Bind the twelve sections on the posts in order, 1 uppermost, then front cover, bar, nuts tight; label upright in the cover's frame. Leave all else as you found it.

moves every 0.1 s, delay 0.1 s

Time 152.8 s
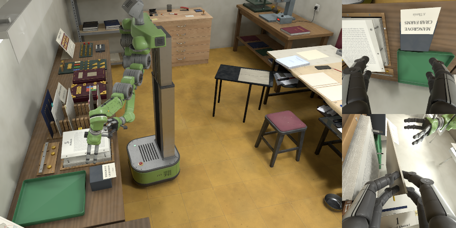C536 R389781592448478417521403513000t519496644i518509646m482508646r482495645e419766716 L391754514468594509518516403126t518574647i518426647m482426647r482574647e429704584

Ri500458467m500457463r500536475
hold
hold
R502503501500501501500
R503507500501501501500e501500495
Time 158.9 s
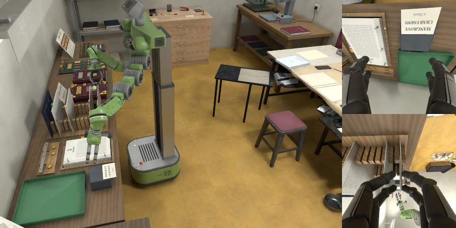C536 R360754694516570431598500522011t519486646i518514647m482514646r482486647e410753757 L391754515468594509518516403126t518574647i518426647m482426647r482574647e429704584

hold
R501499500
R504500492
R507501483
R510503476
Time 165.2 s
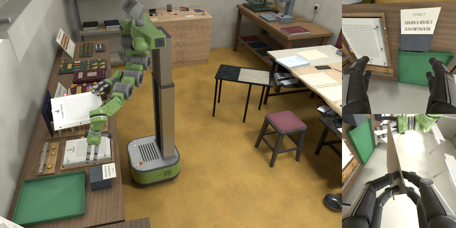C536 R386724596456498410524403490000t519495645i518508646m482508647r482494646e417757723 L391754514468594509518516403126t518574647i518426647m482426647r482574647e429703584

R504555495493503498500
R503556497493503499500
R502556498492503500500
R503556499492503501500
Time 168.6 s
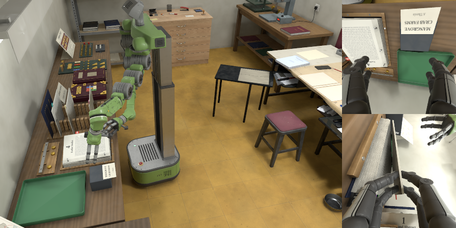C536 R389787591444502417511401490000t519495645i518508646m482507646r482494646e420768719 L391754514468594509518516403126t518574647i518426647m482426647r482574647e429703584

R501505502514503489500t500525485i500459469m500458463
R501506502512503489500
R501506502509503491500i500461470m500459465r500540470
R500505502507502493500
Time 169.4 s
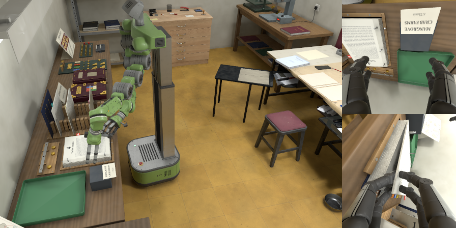C536 R389792591445536425488407465000t519493647i518506645m482505645r482492647e420764716 L391754514468594509518516403126t518574647i518426647m482426647r482574647e429703584

R505498507t500521488i500470481m500468477r500534478
R509494514t500508497i500489495m500488494r500513495
R514487523500497501500t500499500i500501500m500500499r500499500
R520476533500494502500m500501500
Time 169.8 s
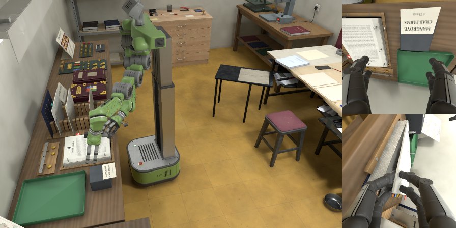C536 R390791593445536425488407465000t519491647i518506645m482506645r482491648e421765720 L391755513468594510518516403126t518574647i518426647m482426647r482574647e429703584

R518458535498488504500t500499499i500501500m500501500r500499499
R511443530497483506500t500497499i500503500m500503500r500497499e494508537 Le500497499
R506437526497480507500t500495500i500505501m500506501r500495500
R504435524497479507500i500505501m500506501r500496500
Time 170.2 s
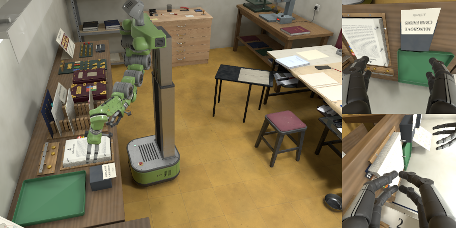C536 R397773606459531415500406466003t519489646i518508645m482508645r482489647e419769737 L392753515468594509518515403126t518574647i518426647m482426647r482574647e429703584

R503435524497479507500i500504501
R503434526496479508500i500503501
R498433528497479509500m500502501
R491434530498480511500
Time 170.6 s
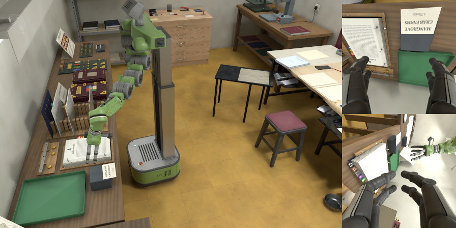C536 R399749614480526405517406471010t519486647i518512646m482513646r482486647e417766744 L391755514468594509518516403126t518574647i518426647m482426647r482574647e429703584

R481437530498482514500
R472442529499484516500
R461449529500487517500
R452455529500490519500
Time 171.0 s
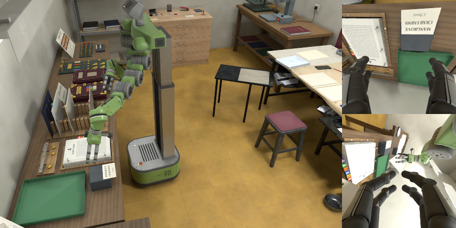C536 R390721628502522403543412481011t519486647i518513647m482514647r482486647e410759741 L391754515468594509518516403126t518574647i518426647m482426647r482574647e429703584

R445464527501494520500
R440471525501497521500
R438477524501499520500
R436480523501500520500
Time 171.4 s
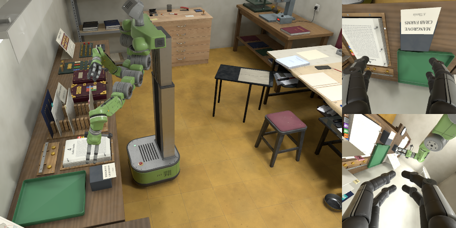C536 R370709637504525403565426484011t519486647i518513647m482514647r482486647e399752736 L391754514468594509518516403126t518574647i518426647m482426647r482574647e429703584

R437482522501501520500
R437482522501501521500
R437483522501501520500
R437482523501501520500
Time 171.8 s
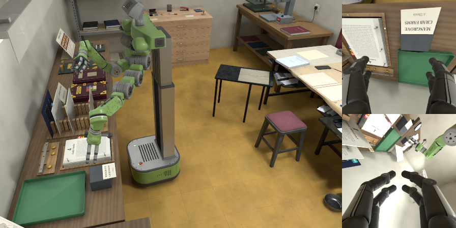C536 R340700647496527404586452483011t519486647i518513647m482514647r482486647e380743735 L391754514468594509518516403126t518574647i518426647m482426647r482574647e429703584

R437484523501501520500
R437487524502500520500
R439498527505497520500
R443512529508494518500
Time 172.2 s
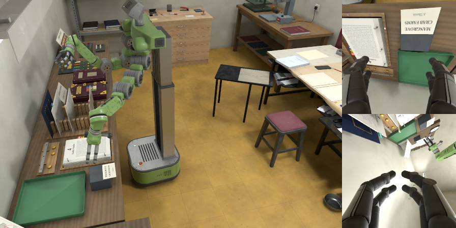C536 R316695655490527404595475483011t519486647i518513647m482514647r482486647e369736737 L391754514468594509518516403126t518574647i518426647m482426647r482574647e430703584

R452530531512491515500
R464544531516488511500
R478554529519486507500
R487559526520485504500
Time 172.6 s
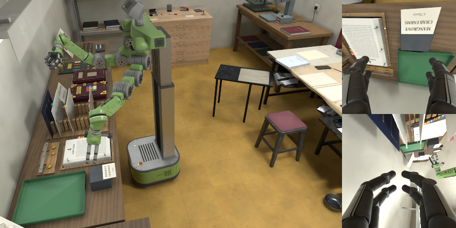C536 R296707668496541409600498495011t519486647i518513647m482514647r482486647e357729742 L391754514468594509518516403126t518574647i518426647m482426647r482574647e430703584

R492563523520486502500
R494563520518488502500
R496559514514491501500
R498554508509494501500
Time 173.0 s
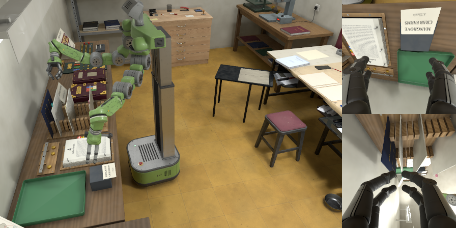C536 R292733678511564424599501515011t519486647i518513647m482514647r482486647e352727743 L391754514468594509518516403126t518574647i518426647m482426647r482574647e430703584

R500543503505497501500
R501531501
R501515501
hold
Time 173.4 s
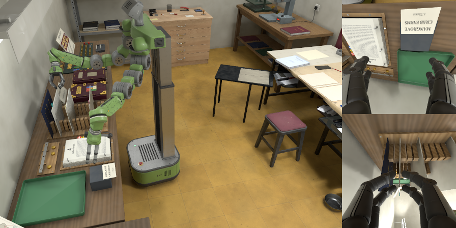C536 R291753679515570431598500521011t519486647i518513647m482514647r482486647e353733742 L391754514468594509518516403126t518574647i518426647m482426647r482574647e430703584

hold
R503500490
R506502479
R508503472501500500500
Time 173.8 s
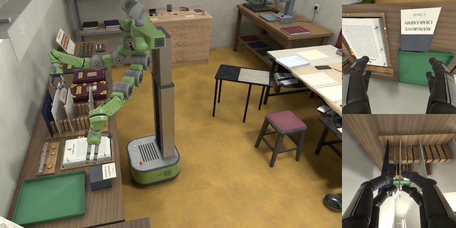C536 R291754678515570431598500521011t519486647i518513647m482514647r482486647e353734741 L391754515468594509518516403126t518574647i518426647m482426647r482574647e430703584

R508502471
R507501474
R506502480
R504501490
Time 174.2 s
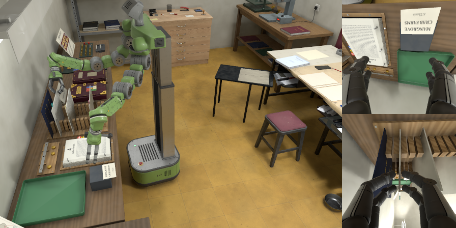C536 R294756665515571432598500521011t519486647i518513647m482514647r482486647e354733734 L391754514468594509518516403126t518574647i518426647m482426647r482574647e430703584

hold
R501499502
hold
R501499501t499503500i500497500m500497500r500504500
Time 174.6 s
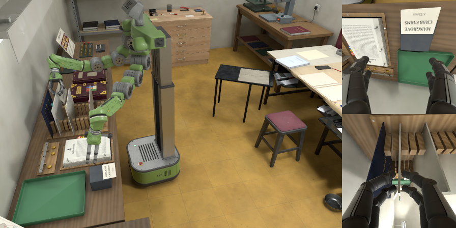C536 R295756663515571431598500521011t519486647i518513647m482514647r482486647e354734734 L391754514468594509518516403126t518574647i518426647m482426647r482574647e430703584

Rt499505500i500495500m500495500r500506500
Rt500505500i500495500m500495500r500506500
Rt500505500i500495500m500495500r500507499
Rt500505500i500500499m500495500
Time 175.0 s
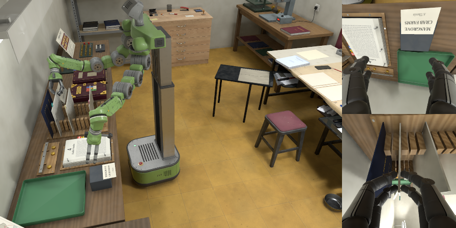C536 R295756663515571431598500521004t518490647i518510647m482510647r482491647e354734734 L391754514468594509518516403126t518574647i518426647m482426647r482574647e430703584

R502499502t500501500i500497499m500498499r500503499
R503497501499500500500t500511494i500480490m500481490r500519490
R503488499495500499500t500522486i500465478m500466478r500534477
R502477496491500498500t500529479i500458468m500458468r500542466
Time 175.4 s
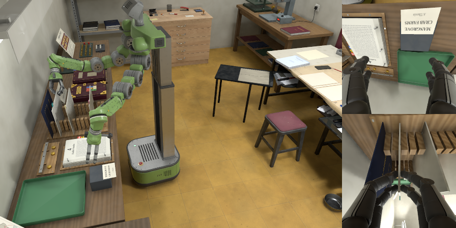C536 R295755663515570431598500521000t518494646i518508646m482508646r482493647e355734734 L391754514468594509518516403126t518574647i518426647m482426647r482574647e430703584

R503464493487500497500t500528481i500459470
R504456491483500496500m500460469r500541467
R504451490481500496500r500541468
R504449490480500496500
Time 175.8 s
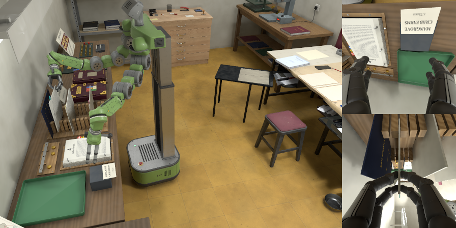C536 R296740658518555419598500521000t518495645i518508646m482507646r482494646e353731735 L391754514468594509518516403126t518574647i518426647m482426647r482574647e430703584

R504448489479500495500
R504450489479500495500
R504450488479500495500
R504449488479500496500
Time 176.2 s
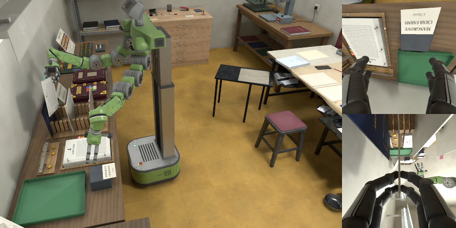C536 R297721654520533408598499521000t518495645i518508646m482507646r482494646e352730736 L391754514468594509518516403126t518574647i518426647m482426647r482574647e430703584

R504450488479500496500
R504451488479500496500
R505450488479500495500
R506450488480500495500
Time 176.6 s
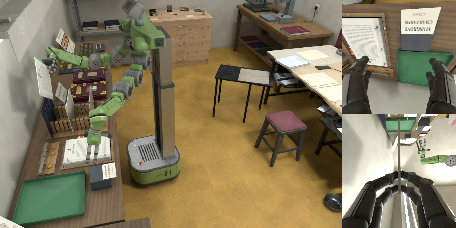C536 R299697647521501402598500521000t518495645i518508646m482507646r482494646e351727733 L391754514468594509518516403126t518574647i518426647m482426647r482574647e430703584

R511454485481501493500
R519459482483503490500
R529473480487505486500
R538485479492506483500
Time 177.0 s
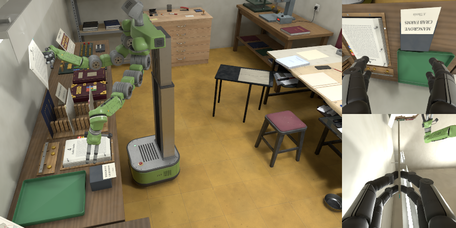C536 R304678639517476405598493520000t518495645i518508646m482507646r482494646e357731728 L391754514468594509518516403126t518574647i518426647m482426647r482574647e430703584

R544498480497506482500
R546504481500506482500
R546509481502505481500
R545510481502505481500
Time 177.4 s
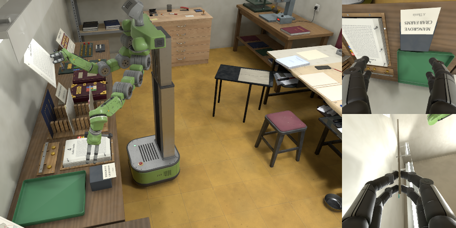C536 R319678631504471404595472512000t518495645i518508646m482507646r482494646e369740726 L391754514468594509518516403126t518574647i518426647m482426647r482574647e430703584

R545511481502505482500
R545510481502505482500t500526482i500460471m500459468r500541467
R545509481502505482500e535507497
R546509481502506482500e533504496
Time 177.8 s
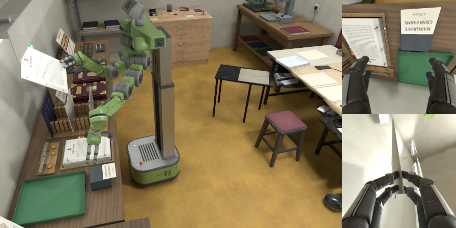C536 R337683622489476404585447503000t518496645i518508646m482508646r482494646e386746726 L391754514468594509518516403126t518574647i518426647m482426647r482574647e430703584

R545510480502506482500e531500496 Le500499500
R545511481502505482500t500524484i500458470m500458466r500540469
R545515481502505481500
R544519480502506481500
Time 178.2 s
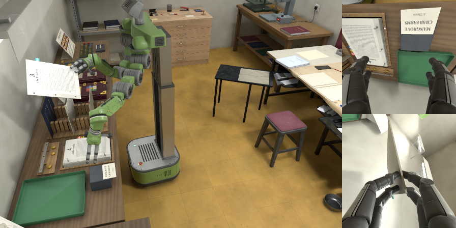C536 R355687613476484404568426495000t518496644i518509646m482508647r482495646e399747725 L391754514468594509518516403126t518574647i518426647m482426647r482574647e429703584

R542524480501506482500
R541530481500506483500t500524485i500458469
R538536482499505485500
R534540484497505486500
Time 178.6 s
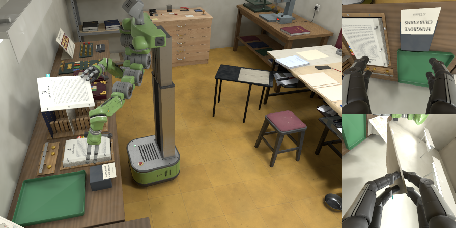C536 R375700603464496407542410488000t519496644i518509646m482508647r482495646e411748723 L391754514468594509518516403126t518574647i518426647m482426647r482574647e429703584

R528546486496505488500
R523549488495504490500
R518552490495504493500
R514554493494503495500
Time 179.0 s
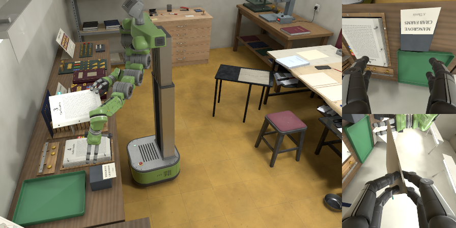C536 R385717597458498409527404489000t519496644i518509646m482508647r482495646e416753723 L391754514468594509518516403126t518574647i518426647m482426647r482574647e429703584

R509556495493503497500
R506556496492503498500
R503556497492503499500
R501556498492503500500
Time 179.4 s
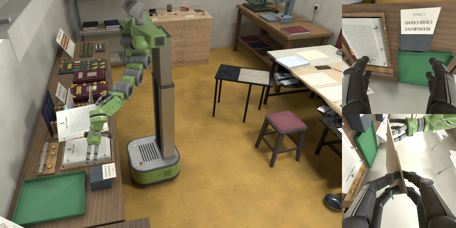C536 R388740594453493412521402496000t519496644i518509646m482508647r482495646e418762725 L391754514468594509518516403126t518574647i518426647m482426647r482574647e429703584

R500556499492503501500
R500555499492503501500
R500551499493502501500
R501544499493502501500i500457468m500457465
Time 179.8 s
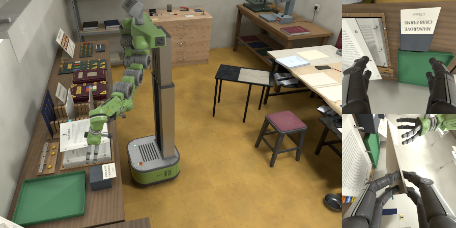C536 R388765592449485415521402505000t519496644i518509646m482508647r482495646e419769723 L391754514468594509518516403126t518574647i518426647m482426647r482574647e429703584

R501535500494502501500
R501524500496501500500e501495483
R501511501498500500500
hold
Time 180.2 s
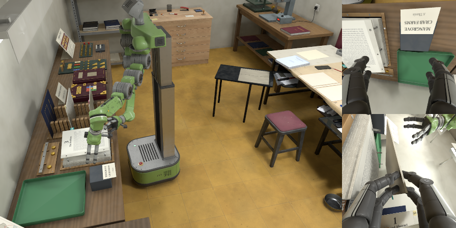C536 R388781591447479418521403512000t519496644i518509646m482508647r482495646e419767716 L391755514468594509518516403126t518574647i518426647m482426647r482574647e429703584

Rt500523486r500539470
hold
R501499502
R501504501500501501500
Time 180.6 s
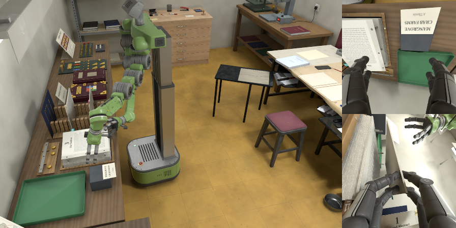C536 R389781592448479418521403512000t519496644i518509646m482508647r482495646e420767716 L391754514468594509518516403126t518574647i518426647m482426647r482574647e429703584

R502508501
R502509501500501501500
R502510502
R500511503501501500500
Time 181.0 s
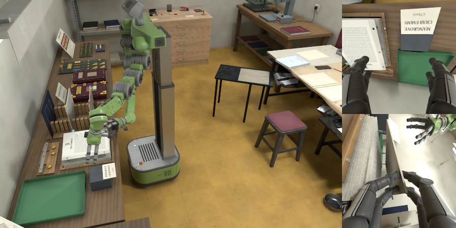C536 R389784591447479418522403511000t519496645i518509647m482508647r482495646e420766714 L391754514468594509518516403126t518574647i518426647m482426647r482574647e429703584

R500507502502501499500i500457467m500457463
R499502501506501498500
R499500502510502496500
R500497502513502494500
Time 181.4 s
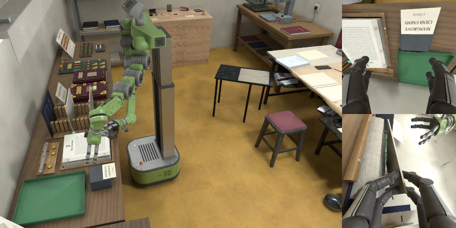C536 R389788591445486418519402504000t519496645i518509646m482508647r482495646e420767715 L391754514468594509518516403126t518574647i518426647m482426647r482574647e429703584

R501495501514502492500
R502496501515503490500
R501498501515503489500
R501502502514503489500i500459469m500458464
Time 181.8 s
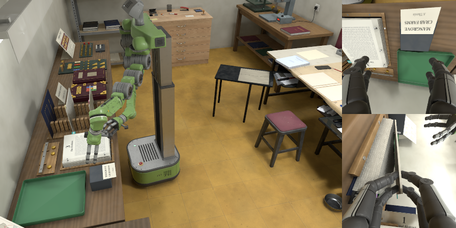C536 R389788591442507419508401486000t519495645i518508646m482507646r482494646e421768718 L391754514468594509518516403126t518574647i518426647m482426647r482574647e429703584

R501505502512503489500
R501506501510502491500
R501504501507502493500t500526484i500461471m500459466r500541469
R501502502504502496500
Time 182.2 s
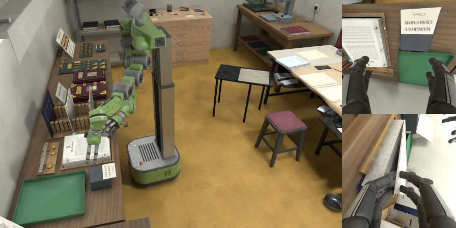C536 R389790592443530423493405469000t519493646i518506645m482506645r482493647e421765717 L391754514468594509518516403126t518574647i518426647m482426647r482574647e429703584

Rt500527483i500462472m500461468r500542468
hold
hold
R504497508t500514493i500478489m500477487r500525487
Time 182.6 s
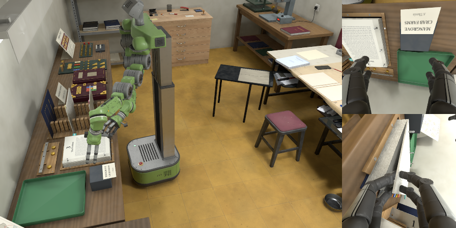C536 R389791592443534425489407466000t519493646i518506645m482506645r482493647e421765716 L391754514468594509518516403126t518574647i518426647m482426647r482574647e429703584

R509494514500500500500t500499500i500499500m500499500r500501500
R515486523500497500500i500501500m500501500r500499500
R519476532500493502500t500499499i500501499m500501499r500499499
R515457533498488504500t500500499i500502499m500501499r500499499
